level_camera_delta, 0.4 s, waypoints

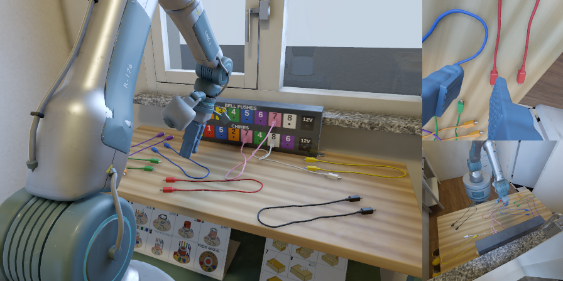R -83 374 765, -35 93 -11, -25 -21 -95, 34. Base. Camera 460, -1 40 91, 100 3 0

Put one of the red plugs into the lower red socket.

R462540480499478502500 B500501500
